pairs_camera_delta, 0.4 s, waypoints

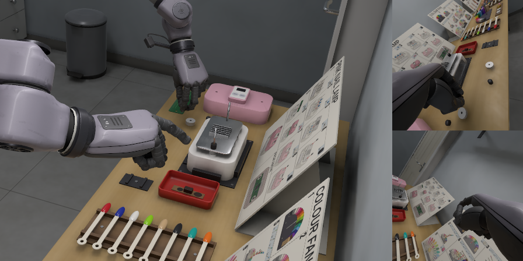R -64 53 785, 35 66 66, 83 -54 10, 0, tips 32 78 95, 26 110 122, 5 41 64, -11 37 59, -27 36 54. L -34 -67 1390, -10 84 53, -47 -51 72, 5, tips 14 -35 124, 21 -55 126, 5 -55 125, -12 -42 56, -28 -40 51. Base. Camera 759, 10 -84 -53

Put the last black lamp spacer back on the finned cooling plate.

R: position x=+0 y=+0 z=+0 thumb thumb_x=+0 thumb_y=+1 thumb_z=+0 index index_x=+0 index_y=+0 index_z=+0 middle middle_x=+0 middle_y=+0 middle_z=+0 ring ring_x=+0 ring_y=+0 ring_z=+0 little little_x=+0 little_y=+0 little_z=+0 | L: position x=+70 y=-38 z=-61 rotation rx=-0.1 ry=+0.0 rz=+0.0 grip=-5 thumb thumb_x=+2 thumb_y=-11 thumb_z=-4 index index_x=+0 index_y=+6 index_z=-2 middle middle_x=+0 middle_y=+6 middle_z=-3 ring ring_x=+0 ring_y=+0 ring_z=+1 little little_x=+0 little_y=+0 little_z=+1 | base forward=+0 left=+0 turn_left=+0.0
